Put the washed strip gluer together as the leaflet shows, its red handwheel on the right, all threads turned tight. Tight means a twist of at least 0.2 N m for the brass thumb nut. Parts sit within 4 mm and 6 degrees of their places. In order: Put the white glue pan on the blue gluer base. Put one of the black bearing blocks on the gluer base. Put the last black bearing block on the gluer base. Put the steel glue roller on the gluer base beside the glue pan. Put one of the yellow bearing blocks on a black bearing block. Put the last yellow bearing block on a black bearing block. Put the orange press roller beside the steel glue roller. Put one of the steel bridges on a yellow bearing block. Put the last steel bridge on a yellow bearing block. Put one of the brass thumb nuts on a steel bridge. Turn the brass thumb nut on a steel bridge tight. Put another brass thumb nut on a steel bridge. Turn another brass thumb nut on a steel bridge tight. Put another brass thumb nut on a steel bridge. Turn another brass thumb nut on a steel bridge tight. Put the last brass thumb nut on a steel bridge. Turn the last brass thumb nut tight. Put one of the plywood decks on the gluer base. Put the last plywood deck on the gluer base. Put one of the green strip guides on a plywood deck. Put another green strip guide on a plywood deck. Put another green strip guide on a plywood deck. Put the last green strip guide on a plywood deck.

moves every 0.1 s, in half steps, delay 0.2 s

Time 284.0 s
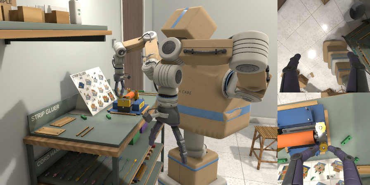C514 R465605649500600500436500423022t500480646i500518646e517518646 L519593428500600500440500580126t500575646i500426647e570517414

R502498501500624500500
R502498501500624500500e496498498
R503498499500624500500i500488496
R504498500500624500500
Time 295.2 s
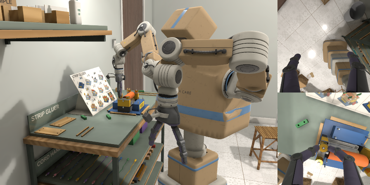C514 R465606649500600500526500596021t500480645i500518646e511503636 L519593428500600500440500580126t500575646i500426647e570517414

R503498499500616500500t500512496i500484494
R503498499500618500500t500513495i500482493
R504498500500616500500t500514495i500481492
R503496499500614500500
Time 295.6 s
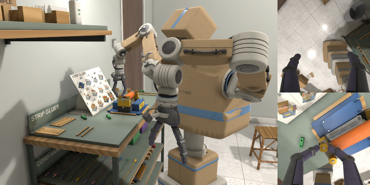C514 R465606649500600500590500544021t500481645i500518646e513506638 L519593428500600500440500580126t500575646i500426647e570517414

R503496499500616500500t500513495i500482493
R503498499500618500500e503522517
R503498499500618500500
R503498499498618499500t500512496i500483494
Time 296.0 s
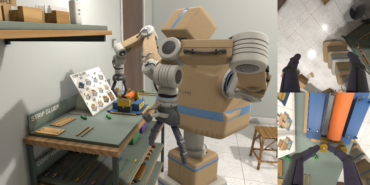C514 R465606649499600500593501464020t500481645i500518646e515510641 L519593427500600500440500580126t500575646i500426647e570517414

R503498499500618500500
R503498499500616500500
R503498499500616500500t500511496i500484494
R503498499498616499500i500485494
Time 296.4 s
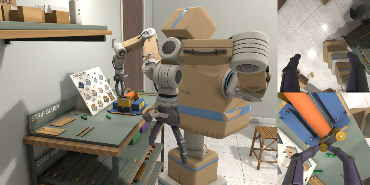C514 R465606649499600500535500406020t500481646i500518646e516513644 L519593427500600500440500580126t500575646i500426647e570517414

R503498499498616499500t500510497i500486495
R502498501500616500500
R502498501500618500500
R502498501500616500500i500487496
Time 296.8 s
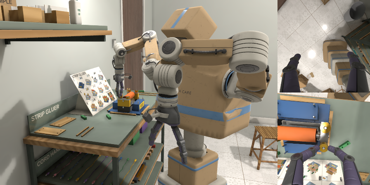C514 R465606649500600500454500411021t500481646i500518646e517517646 L519593428500600500440500580126t500575646i500426647e570517414

R502498501500618500500t500509497
R502498501500618500500t500508497i500488496e496502500
R502498501500616500500t500507497i500489496
R502498501500616500500t500507498i500490497
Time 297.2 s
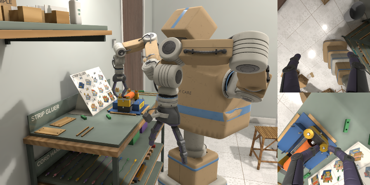C514 R465606649500600500403500475021t500481646i500518646e517519647 L519593428500600500440500580126t500575646i500426647e570517414

R502498501500618500500i500491497e496496498
R502498501500616500500t500508497i500489496
R503498499500608500500t500507498i500492497
R502498501500570500500t500502499i500497499
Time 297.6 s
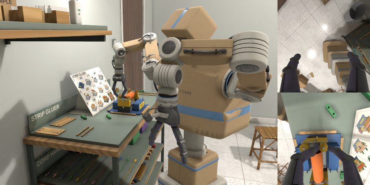C514 R465606649500600500417500555021t500480646i500518646e516519647 L519593427500600500440500580126t500575646i500426647e570517414

R502496501500522500500t500499500i500501500
R503496499500460500500t500497500i500503500
R503496499499410502500t500497500i500504500
R504496500499388502500
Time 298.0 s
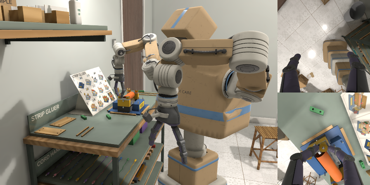C514 R465606649500600500429501570024t500478646i500519646e516519647 L519593428500600500440500580126t500575646i500426647e570517414

R504496500500384500500t500498500i500503500
R503496499500382500500
R503496499499384502500
R503498499499386502500
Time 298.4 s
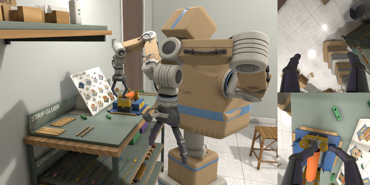C514 R465606649500600500400500494031t500476646i500523646e516516645 L519593427500600500440500580126t500575646i500426647e570517414

R504498500500384500500i500501501
R503496499500382500500
R503496499499384502500
R503496499499382502500
